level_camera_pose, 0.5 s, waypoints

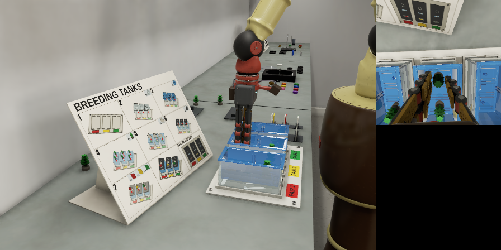R 162 399 946, 0 100 -1, 31 1 95, 29. Base. Camera 479, 0 34 94, 100 1 0
R541600486500600499531501595029 B500500500

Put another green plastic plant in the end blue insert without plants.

R539583495
